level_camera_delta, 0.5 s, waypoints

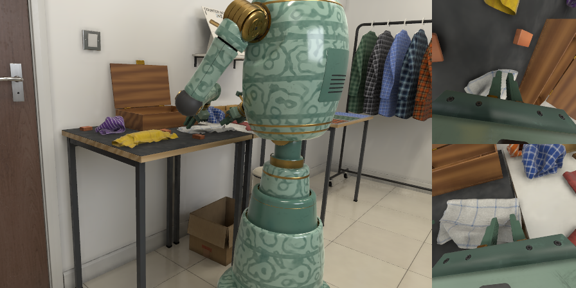R 54 256 1614, -61 57 54, 66 0 75, 26. L -118 254 1498, -46 78 42, -58 -62 52, 12. Base. Camera 1094, 1 22 98, 100 -4 0

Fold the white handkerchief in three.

R508487499492500493500 L506488490496500496500 B500500500
